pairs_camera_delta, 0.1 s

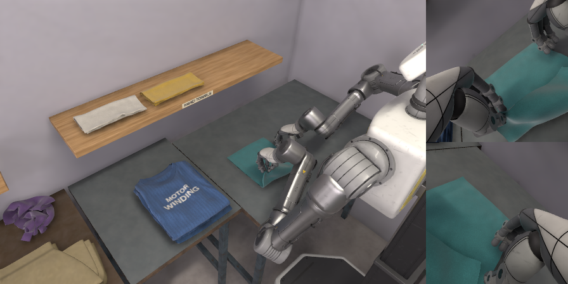R 341 28 1553, 8 79 61, -73 -38 57, 44, tips 14 21 134, 25 80 135, 6 81 136, -11 82 131. L 237 115 1419, 0 73 69, 57 56 -60, 0, tips 18 -45 133, 25 -60 135, 6 -60 135, -12 -55 132. Base. Camera 1139, 0 -74 -67

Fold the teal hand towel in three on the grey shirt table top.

R: position x=-4 y=+12 z=-5 rotation rx=+0.4 ry=-2.2 rz=-1.3 grip=-2 thumb thumb_x=+0 thumb_y=+1 thumb_z=+0 index index_x=+0 index_y=-1 index_z=+0 middle middle_x=+0 middle_y=-1 middle_z=+0 ring ring_x=+0 ring_y=-1 ring_z=+0 | L: position x=+0 y=+0 z=+0 thumb thumb_x=+2 thumb_y=-19 thumb_z=-8 index index_x=-3 index_y=+12 index_z=-5 middle middle_x=+0 middle_y=+6 middle_z=-3 ring ring_x=+0 ring_y=+0 ring_z=+0 | base forward=+0 left=+0 turn_left=+0.0
